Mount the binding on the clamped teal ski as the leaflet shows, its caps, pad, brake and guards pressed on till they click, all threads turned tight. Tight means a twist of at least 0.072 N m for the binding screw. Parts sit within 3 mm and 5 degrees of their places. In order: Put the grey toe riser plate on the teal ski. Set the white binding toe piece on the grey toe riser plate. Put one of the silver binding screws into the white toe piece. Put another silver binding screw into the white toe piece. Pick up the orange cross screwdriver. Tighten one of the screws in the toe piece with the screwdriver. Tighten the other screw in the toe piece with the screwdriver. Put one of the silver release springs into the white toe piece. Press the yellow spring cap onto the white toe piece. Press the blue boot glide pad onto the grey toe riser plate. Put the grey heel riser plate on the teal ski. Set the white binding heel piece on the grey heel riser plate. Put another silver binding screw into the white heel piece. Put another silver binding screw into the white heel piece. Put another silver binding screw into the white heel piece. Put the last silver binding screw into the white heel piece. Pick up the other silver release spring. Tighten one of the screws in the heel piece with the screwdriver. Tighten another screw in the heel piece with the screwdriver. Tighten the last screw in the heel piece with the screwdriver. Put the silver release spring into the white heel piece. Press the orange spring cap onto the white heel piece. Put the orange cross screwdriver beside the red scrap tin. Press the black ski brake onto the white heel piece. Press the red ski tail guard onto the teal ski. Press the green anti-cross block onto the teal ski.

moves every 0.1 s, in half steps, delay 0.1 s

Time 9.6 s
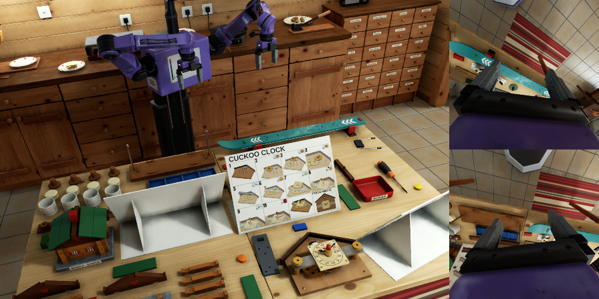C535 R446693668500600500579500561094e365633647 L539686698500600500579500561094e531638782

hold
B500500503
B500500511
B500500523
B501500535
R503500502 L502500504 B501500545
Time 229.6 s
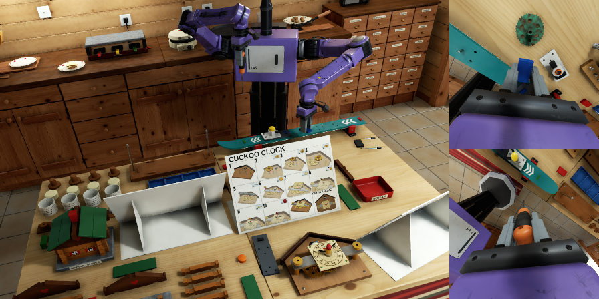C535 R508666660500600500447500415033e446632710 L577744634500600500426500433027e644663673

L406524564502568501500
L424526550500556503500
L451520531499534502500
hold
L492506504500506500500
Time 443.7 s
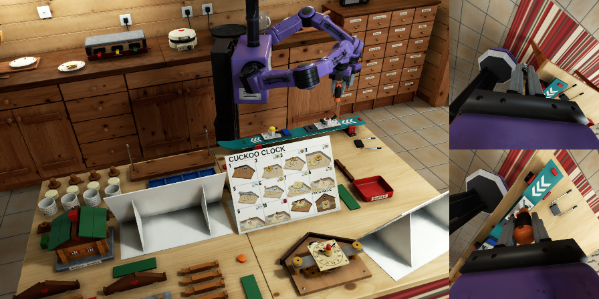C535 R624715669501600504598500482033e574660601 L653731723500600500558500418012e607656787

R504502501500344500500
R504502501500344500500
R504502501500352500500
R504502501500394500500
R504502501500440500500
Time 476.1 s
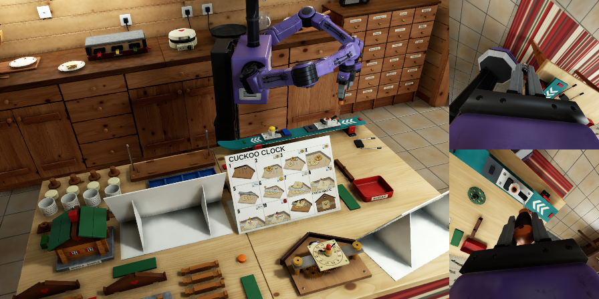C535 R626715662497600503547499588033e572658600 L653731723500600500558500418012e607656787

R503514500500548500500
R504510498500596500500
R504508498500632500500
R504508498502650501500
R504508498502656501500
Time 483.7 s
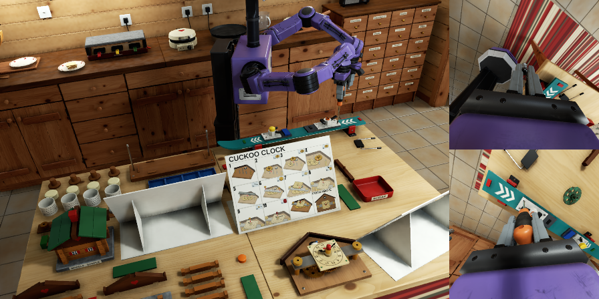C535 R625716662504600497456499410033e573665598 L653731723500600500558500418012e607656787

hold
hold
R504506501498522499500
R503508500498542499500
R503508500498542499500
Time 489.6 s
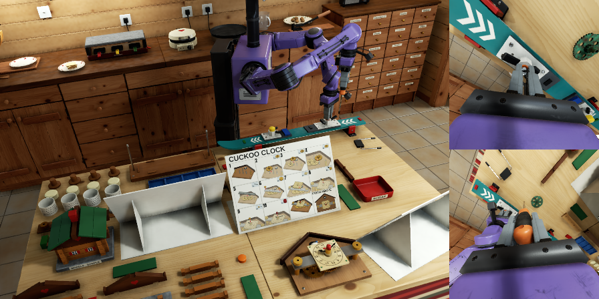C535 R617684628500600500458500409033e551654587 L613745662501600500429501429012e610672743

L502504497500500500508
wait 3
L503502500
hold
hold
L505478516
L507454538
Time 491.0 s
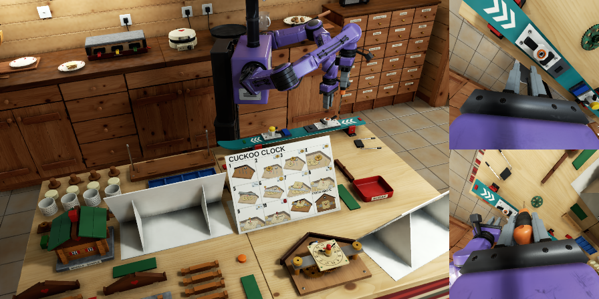C535 R617684628500600500458500409033e551654587 L614735676501600499429501429020e612665758

L517456623e483466628
L516456622e476472628
L517456620e468476621
L514462608e464478608
L512468590e464484591
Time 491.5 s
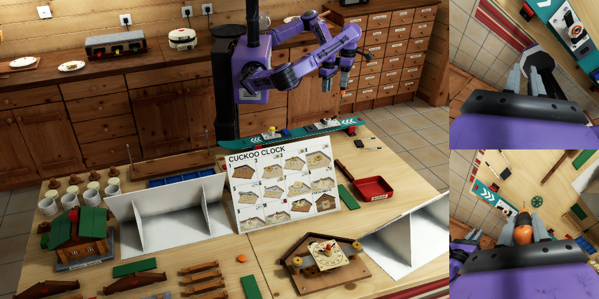C535 R617684628500600500458500409033e551654587 L617725701501600499429500429020e609659784

L508482559
hold
hold
hold
L503502500
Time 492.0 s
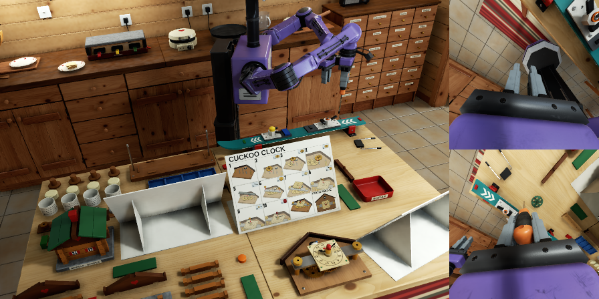C535 R617684628500600500458500409033e551654587 L619720713501600499429500429020e605659795

hold
hold
hold
B499500496
B498500490
B497500482
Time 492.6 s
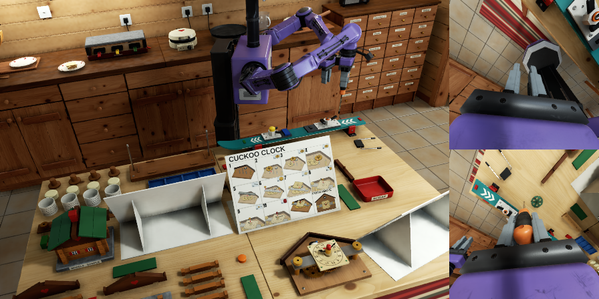C535 R617684627500600500458500409033e550654587 L619720713500600500429500430020e605658795

B496500475
L502502497 B494500468
R502502497 B493500462
B492500456
B492500451
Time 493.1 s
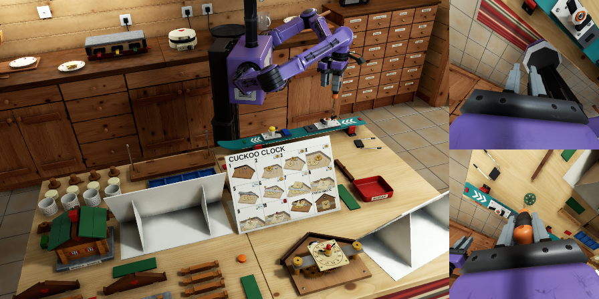C535 R603684616500600500447500415033e529654584 L615720701500600500421500439020e612658782

R501502498 L502502497 B491500445
B489501438
R501502498500502500500 B487501433
R498500499 L500502497500502500500 B487501429
L498502499 B486501426
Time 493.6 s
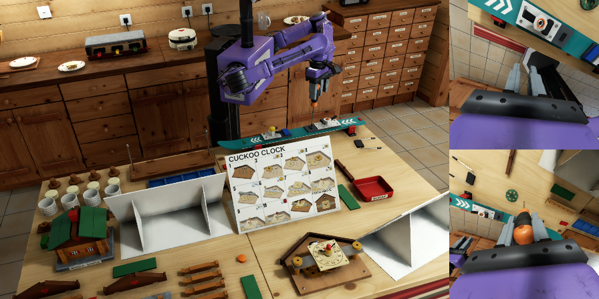C535 R574684600500600500429500429033e493654585 L605720680500600500409500458020e621658759

B485501423
B485501421
L501502498 B485501418
B485501416
B485502416
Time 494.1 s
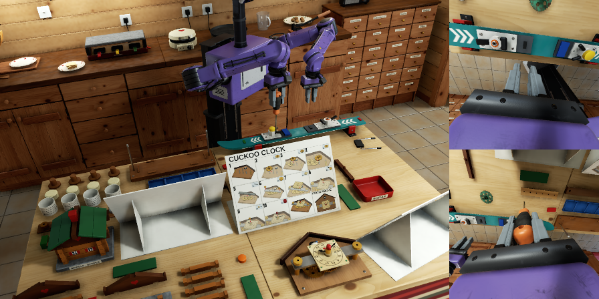C535 R536684591500600500413500451033e458654596 L587721660500600500401500484020e623658734

B485502416
B484502417
B485502418
B485502420
B486502422
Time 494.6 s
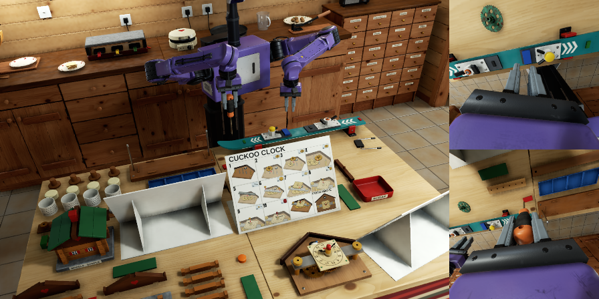C535 R488684592500600500402501481033e417654622 L558721641500600500401500516020e617658702

B486502425
B487502428
B487502433
B489502434
B491501437
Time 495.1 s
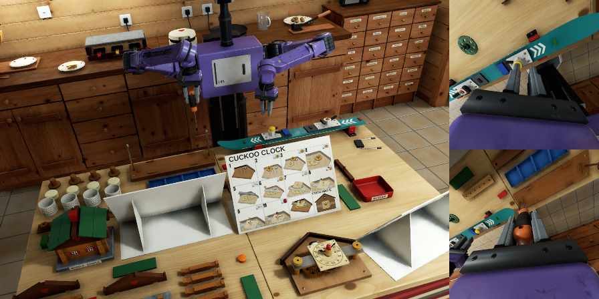C535 R451683608500600499400500508033e391652655 L532720636500600499410500543020e608659680

B492501443
B493501450
L507502500 B493501458
B493501466
R516496502 B493501473
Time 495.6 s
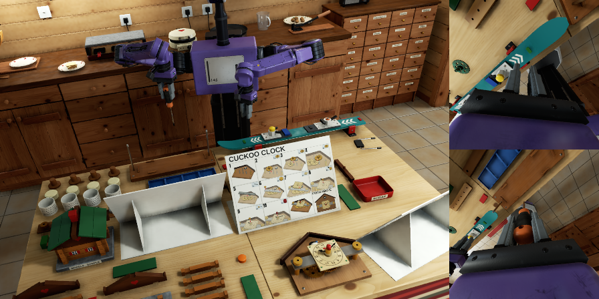C535 R424685622501600500404501529033e376652682 L509721633500600500420500561020e594659662

B495501480
B497500486
R500504493 L501504496 B499500492
B501500496
L508504499500498500500 B503500499
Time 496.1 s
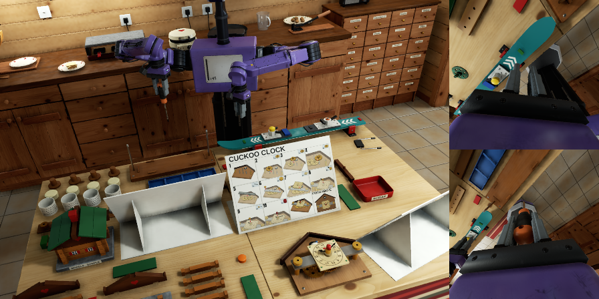C535 R417684630501600500407501536033e373652693 L503720635500600500425500566020e589659658

B504500499
R502502497500498500500 L504504498 B504500497
R500502497 B510500489
B521500476
R501502496 L501502496 B533499459
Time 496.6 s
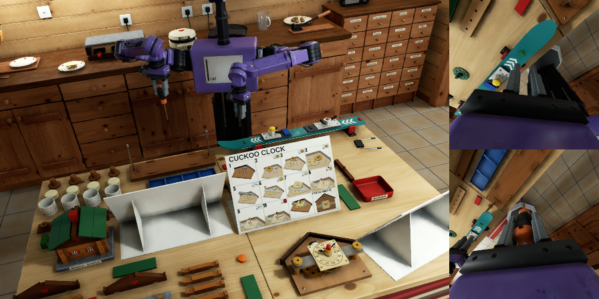C535 R416684628500600500407500536033e372652690 L502720632500600499425500566020e587659650

L500506490 B543498444
R494506491 B552497435
B559496429
R495504496500502500500 L497504498 B563495425
L501504498500502500500 B565495424
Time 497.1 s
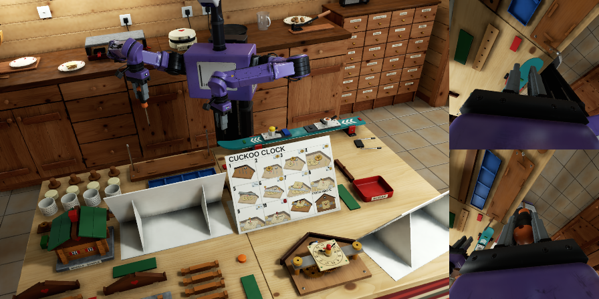C535 R393684621500600500415500553033e362652691 L478720609500600500439500579020e566659614

L503502500 B564495426
B560495430
L491496518498500499500 B554496437
B546496448
B535497460
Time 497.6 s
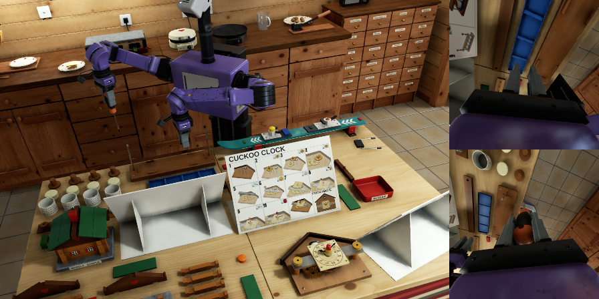C535 R359685615500600501432499574033e347654699 L438722581500600501462499593020e521657567

B524498475
R518496493 L516500495 B512498491
R518496486 L517502490
R514498491502498501500
hold
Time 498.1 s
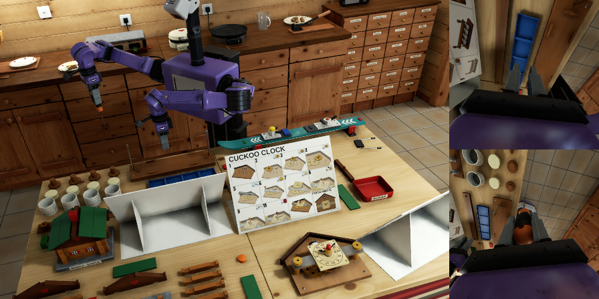C535 R347684619500600500439500579033e342654700 L423721578500600500470500595020e505657554

hold
hold
hold
hold
hold
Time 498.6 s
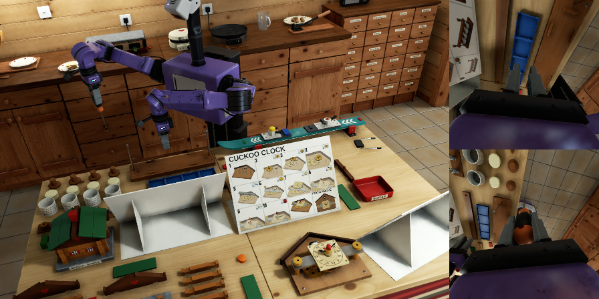C535 R347684620501600500439501579033e342654701 L423720579500600500470501596020e505656554

hold
hold
hold
hold
R502500507 L504462505500500500523 B500500500
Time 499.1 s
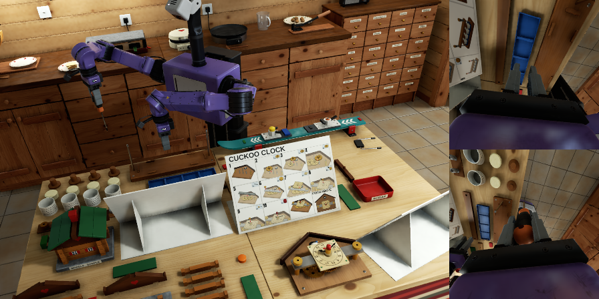C535 R348684618500600500439500579033e342654701 L423721578500600500470500595020e504656554

L504424501500498500500
L508390493500492500500
L514378485501480498500
L531390463502454497500e526454525
L547416438502428494500e540466520
